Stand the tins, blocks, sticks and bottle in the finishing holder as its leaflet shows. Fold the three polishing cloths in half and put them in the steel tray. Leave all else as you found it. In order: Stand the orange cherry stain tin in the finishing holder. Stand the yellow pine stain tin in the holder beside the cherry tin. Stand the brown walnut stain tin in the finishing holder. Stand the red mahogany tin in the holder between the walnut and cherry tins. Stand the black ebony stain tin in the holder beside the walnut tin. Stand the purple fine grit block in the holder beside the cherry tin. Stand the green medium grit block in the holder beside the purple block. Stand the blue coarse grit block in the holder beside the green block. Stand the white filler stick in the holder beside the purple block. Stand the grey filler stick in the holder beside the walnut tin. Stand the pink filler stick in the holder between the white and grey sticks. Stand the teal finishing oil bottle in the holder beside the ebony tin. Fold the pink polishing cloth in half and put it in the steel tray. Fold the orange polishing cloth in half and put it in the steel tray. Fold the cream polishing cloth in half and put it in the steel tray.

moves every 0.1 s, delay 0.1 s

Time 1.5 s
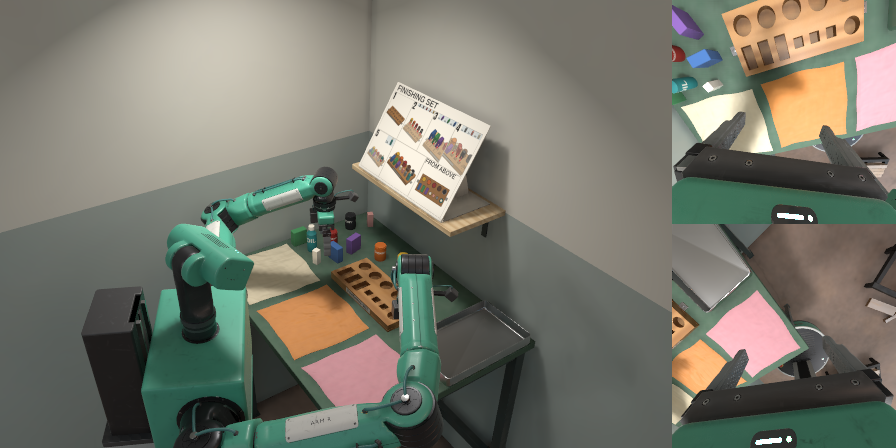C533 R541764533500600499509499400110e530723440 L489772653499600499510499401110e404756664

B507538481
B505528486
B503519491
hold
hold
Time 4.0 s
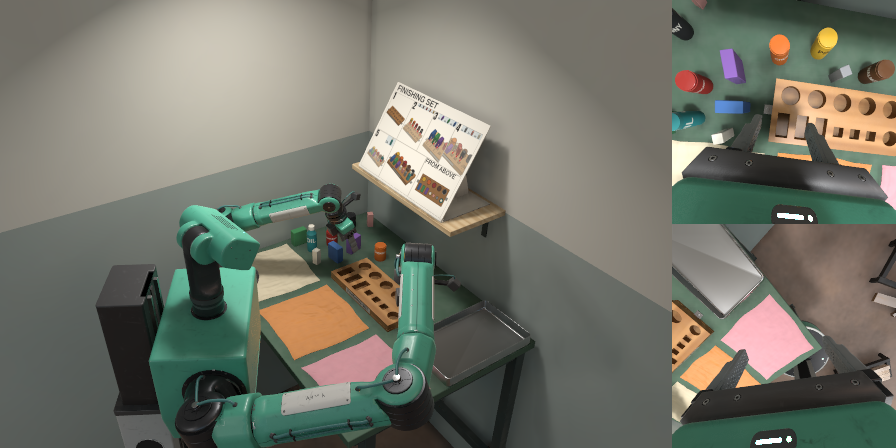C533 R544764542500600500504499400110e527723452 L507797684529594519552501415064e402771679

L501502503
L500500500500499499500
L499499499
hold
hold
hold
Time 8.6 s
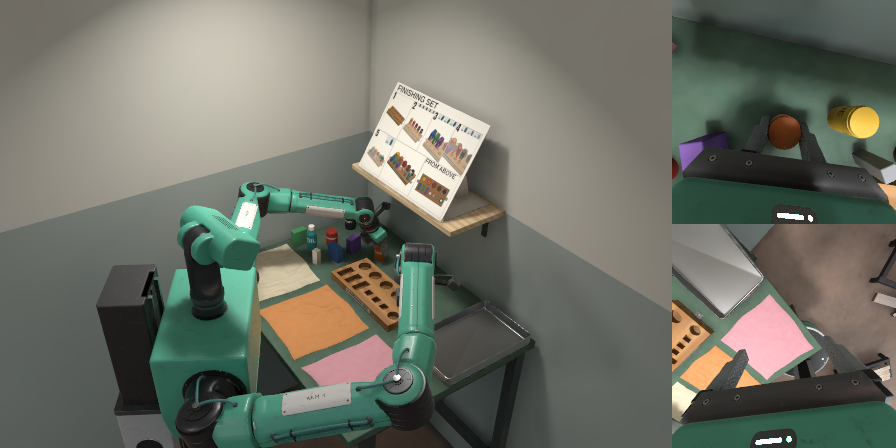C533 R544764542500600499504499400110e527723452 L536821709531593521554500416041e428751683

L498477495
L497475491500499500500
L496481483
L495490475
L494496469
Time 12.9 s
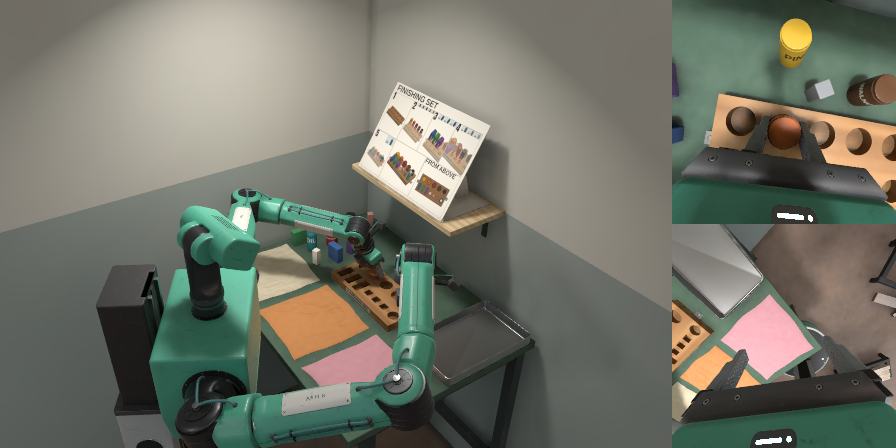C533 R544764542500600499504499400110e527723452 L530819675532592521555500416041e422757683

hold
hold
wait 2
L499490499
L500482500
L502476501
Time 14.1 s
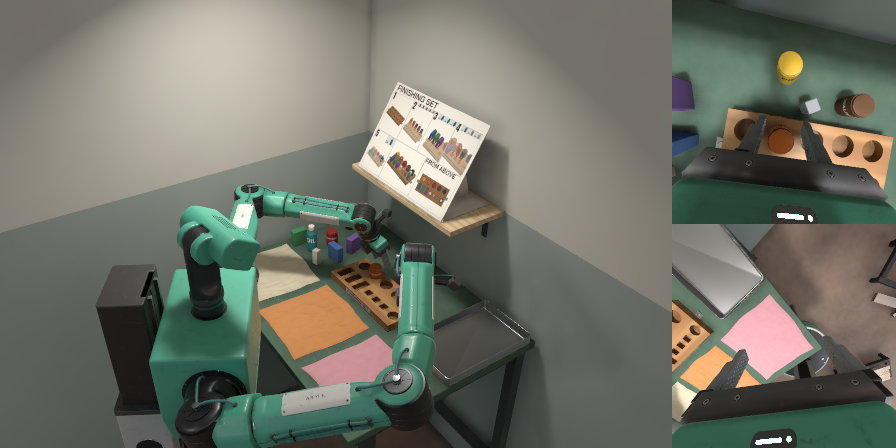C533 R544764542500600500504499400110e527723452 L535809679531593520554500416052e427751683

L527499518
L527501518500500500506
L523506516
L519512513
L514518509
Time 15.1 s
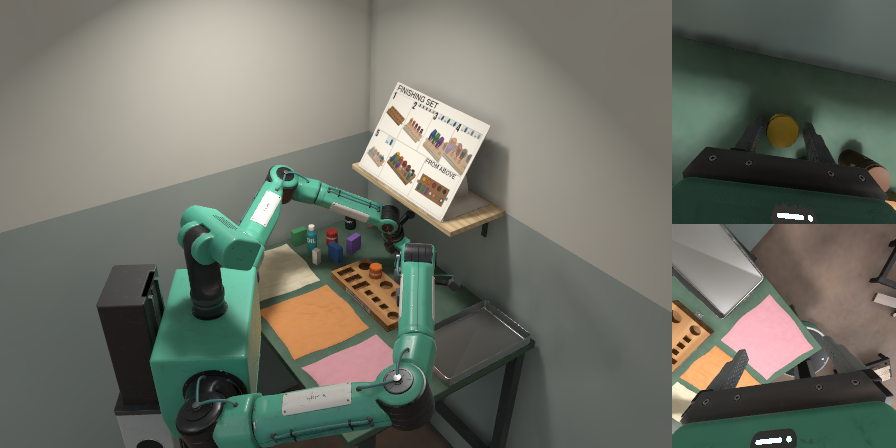C533 R544764542500600499504499400110e527723452 L555821693531593520554500416058e452733678

hold
hold
L499498499500500500494
hold
hold
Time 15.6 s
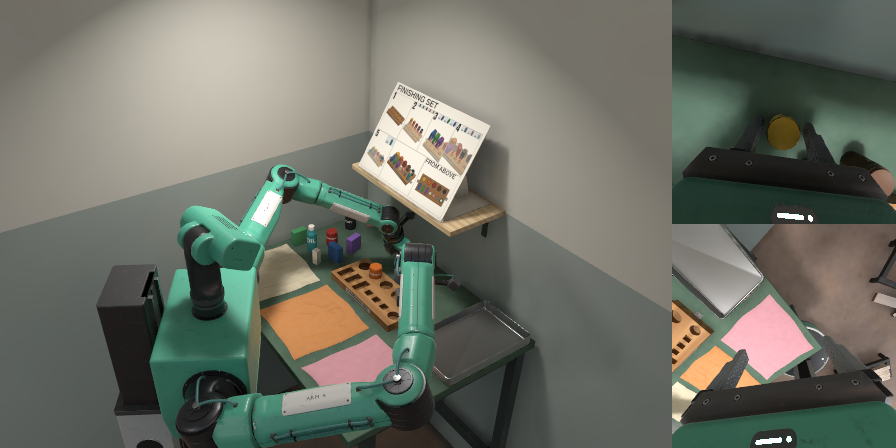C533 R544764542500600499504499400110e527723452 L555821693531593520554500416057e452733678

L499499499500500500494
hold
L499498499500500500494
hold
L499498498500500499494
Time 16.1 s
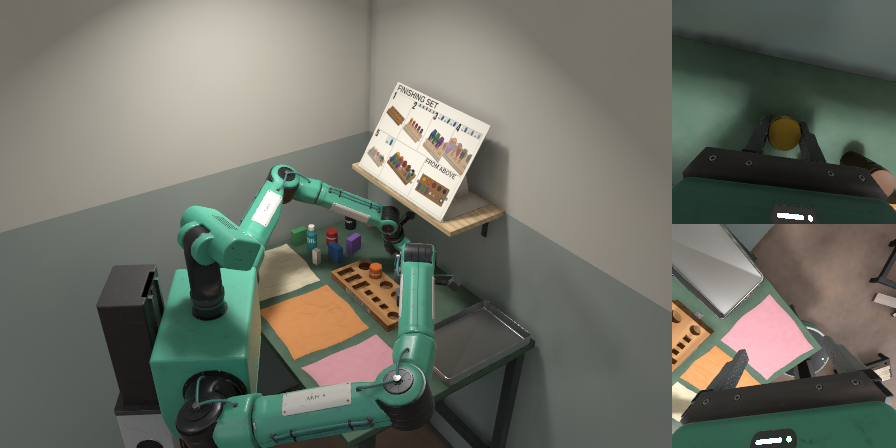C533 R544764542500600499504499400110e527723452 L555821693531593520554500416041e452733678

hold
hold
hold
hold
L495491501501500500500
L491484502
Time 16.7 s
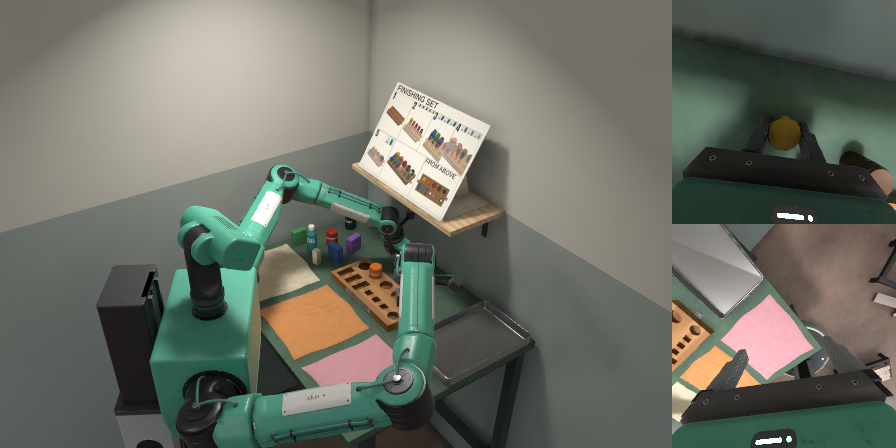C533 R544764542500600499504499400110e527723452 L555821693531593520554499416041e452734678

L482481504
L474482506
L469485508
L467488507
L467492502
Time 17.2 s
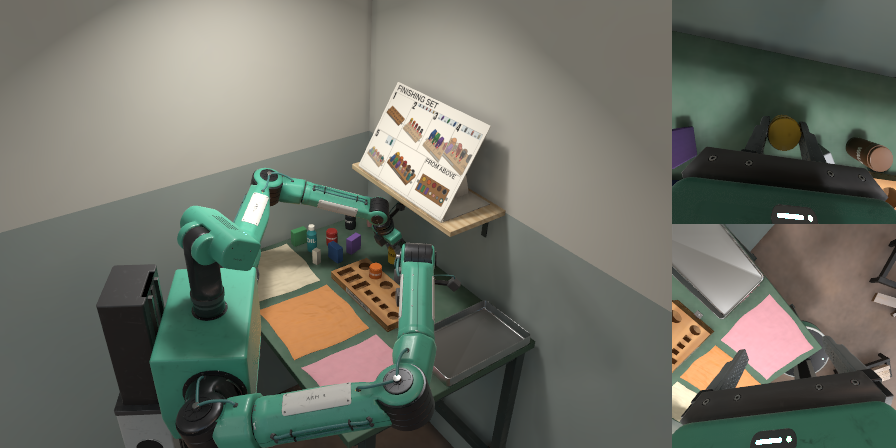C533 R544764542500600500504500400110e527723452 L544813696532593520554500416041e433743683

L468494496
L468496490
L468498485e473542496
L471499483e477534494
L474500485501499501500
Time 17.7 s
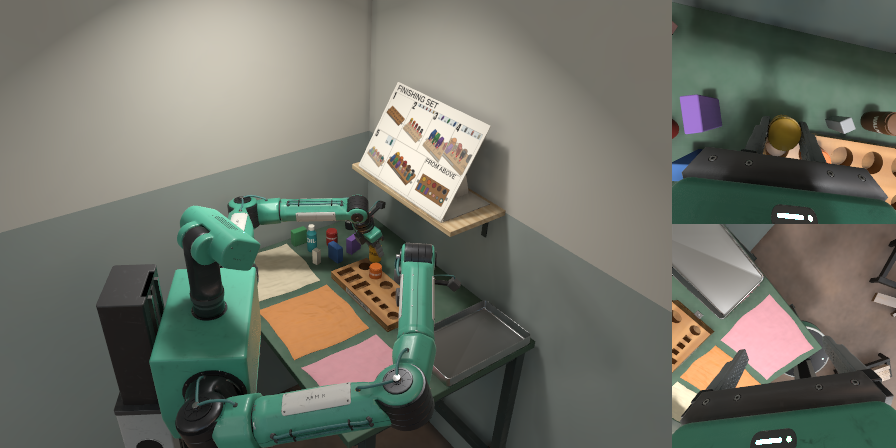C533 R544764542500600499504499400110e527724452 L529811693532593520554500416041e418765682

L483501489
L490505494
hold
hold
L499498499
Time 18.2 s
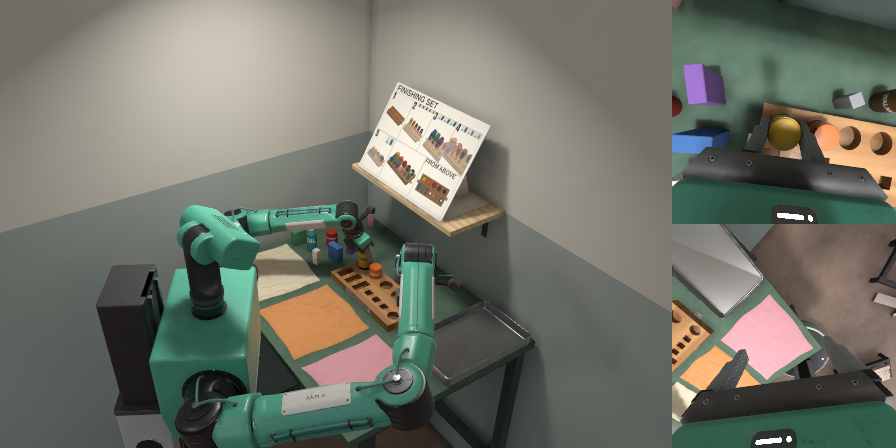C533 R544764542500600499504499400110e527723452 L521813688531593521555501416041e412774680

hold
hold
L499500499
L500502498
L500502498
L499501499
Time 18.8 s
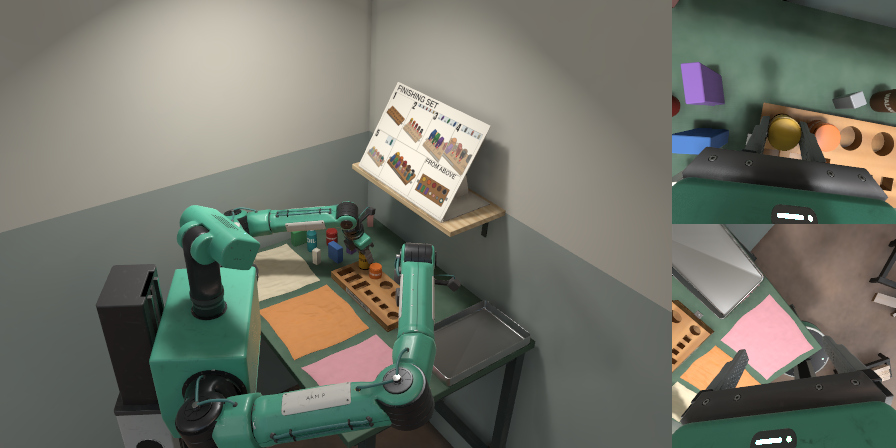C533 R544764542500600499504499400110e527723452 L522814688531593521555501416041e412774680

L499502499
L499504499
L499504499
L498504499
L498504499
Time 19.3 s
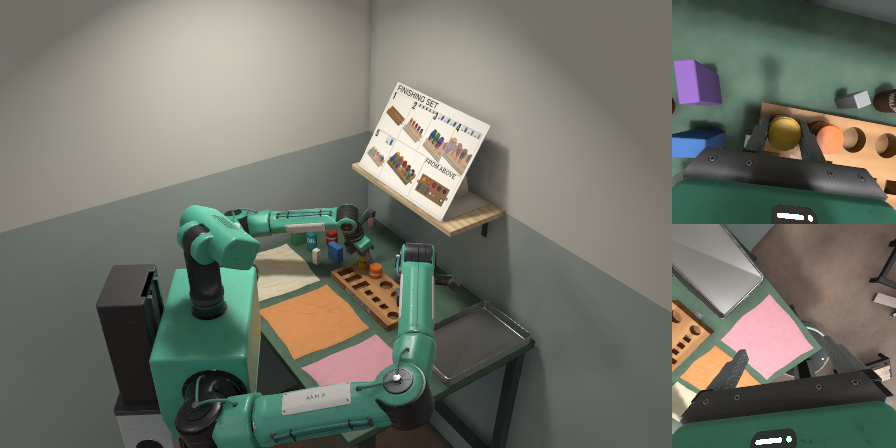C533 R544764542500600499504499400110e527723452 L522816688531593521555501416041e412774680

L499504499
L499503499
L499503499
L499503499
L499503499
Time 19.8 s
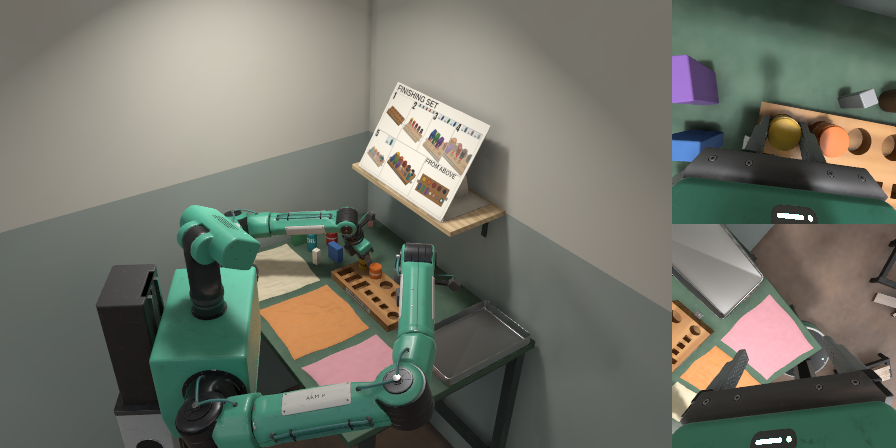C533 R544764542500600499504499400110e527723452 L521819688531593521555501416041e412775680

hold
L499499499
hold
hold
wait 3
L499499499500500500511
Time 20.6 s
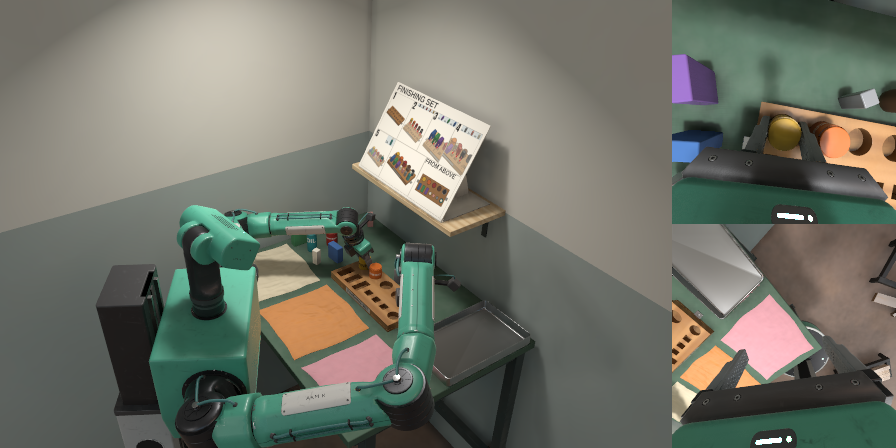C533 R544764542500600499504499400110e527723452 L522819688531593521555501416041e412775680

hold
hold
hold
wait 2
L499490499
L499480499500501499500
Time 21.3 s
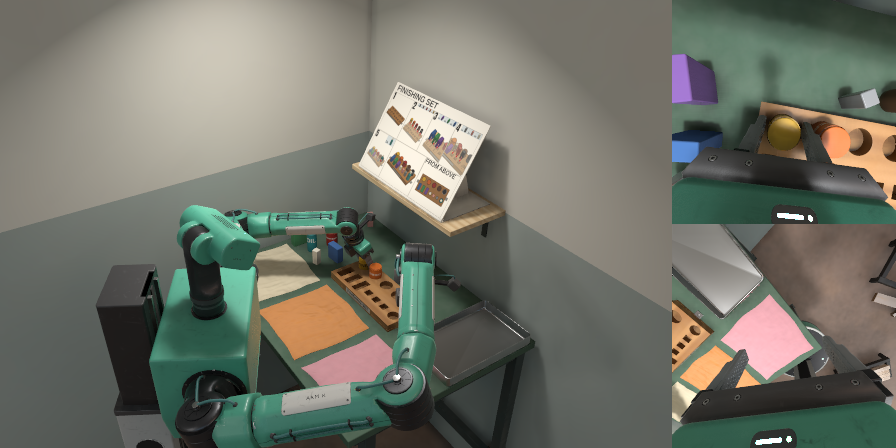C533 R544764542500600499504499400110e527723452 L521818688531593521555501416052e412775680

L500472498
L503469496
L512477489
L520489481500500500503
L525496477
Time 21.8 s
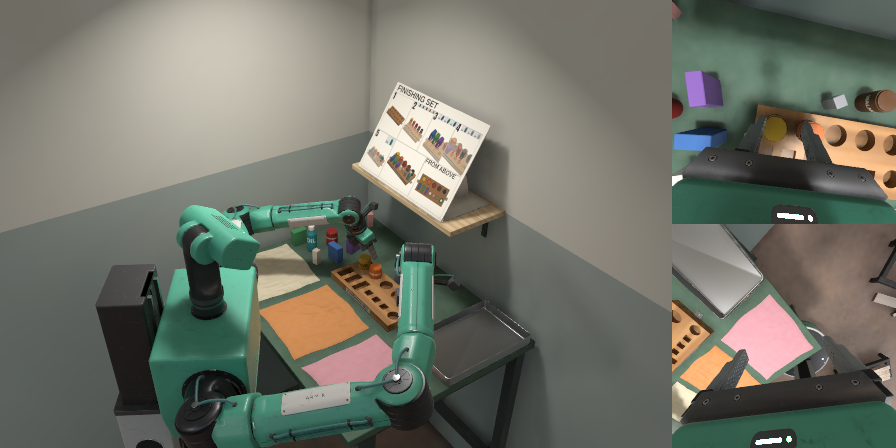C533 R544764542500600499504499400110e527723452 L527807684532593521554500416055e417767682

L526498475
L527499474
L527499474
L527499474e540448493
L527499474499500499503
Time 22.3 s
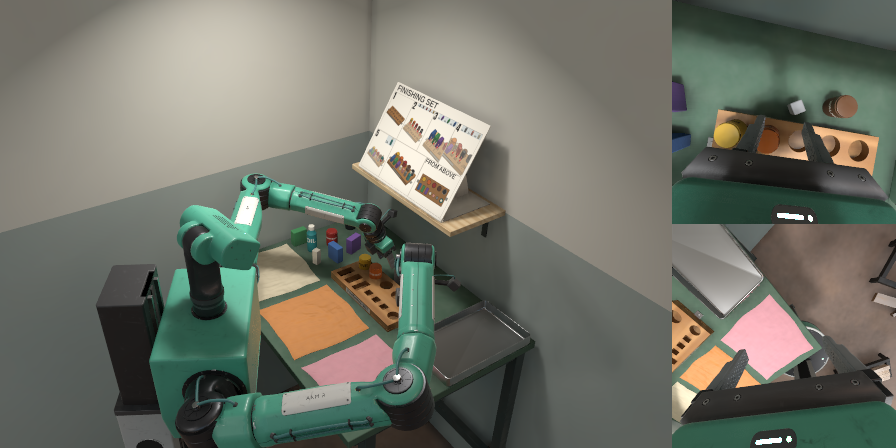C533 R544764542500600499504499400110e527723452 L540807673531593521555501416055e431743683

L527500474
L527498475500501500500
L527499474500501500500
L526501476
L522509483
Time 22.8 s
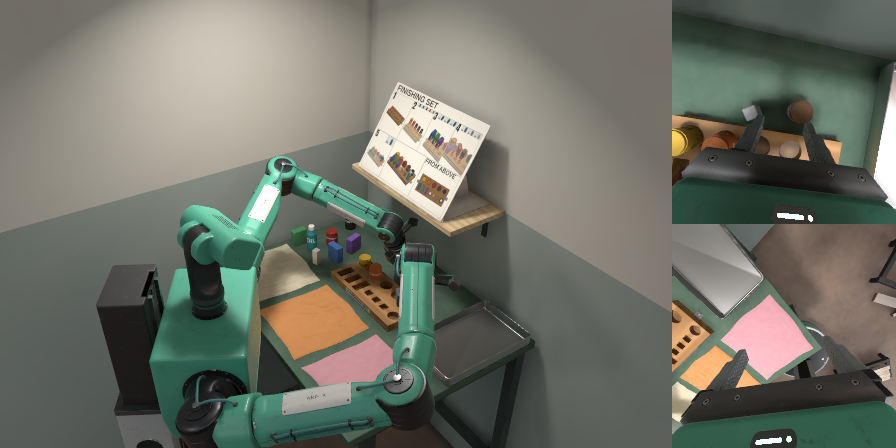C533 R544764542500600499504499400110e527723452 L556808658531593521554500416058e456723674

L518517492
L513523499
L509524503
L506519504
L503513502e512503495
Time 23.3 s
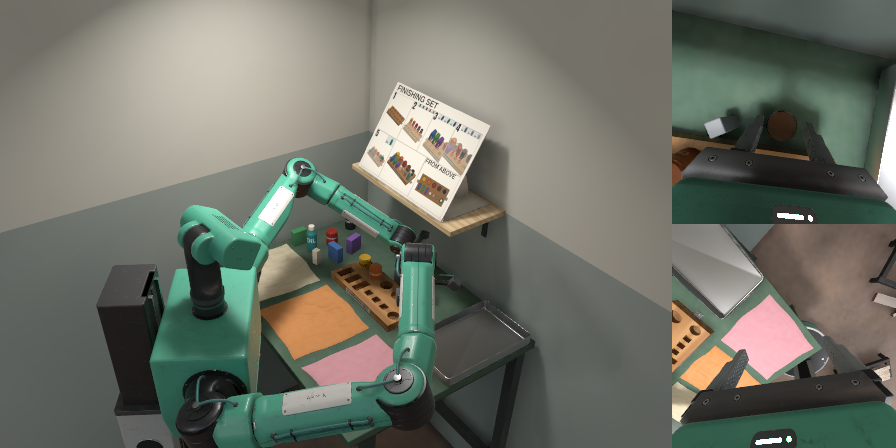C533 R544764542500600499504499400110e527723452 L563818658531593520554500416058e466724670

L501506500e509499495
hold
hold
hold
L498498501500500500494
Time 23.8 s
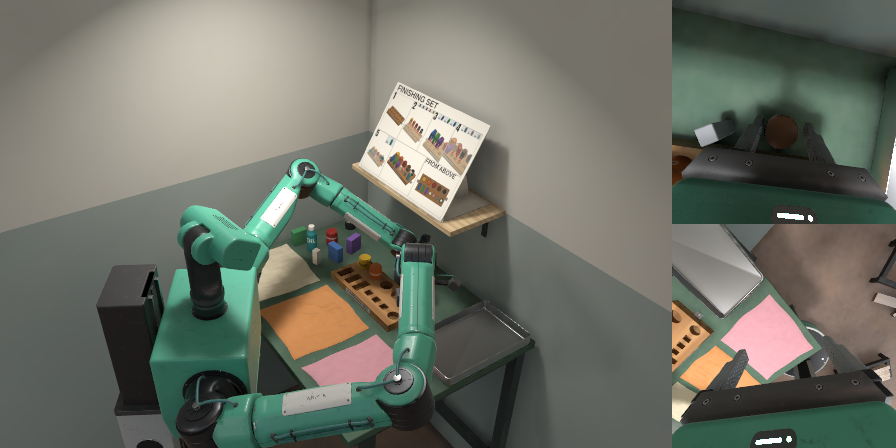C533 R544764542500600500504499400110e527723452 L564821658532593520554500416058e468724669

L497498503
L497498502500500500494
hold
L499499499500500500494
hold
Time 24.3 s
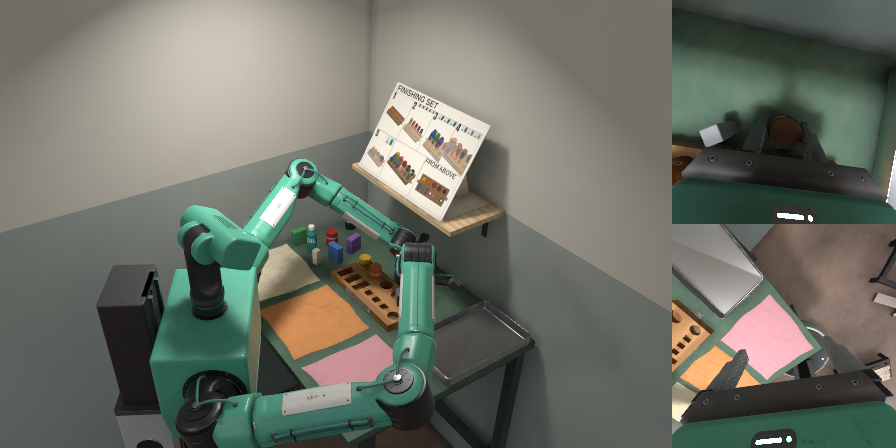C533 R544764542500600499504499400110e527723452 L564821659532593520554500416041e467724670

L499499500500500500494
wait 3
L499499499
hold
hold
L498492499
L497485498
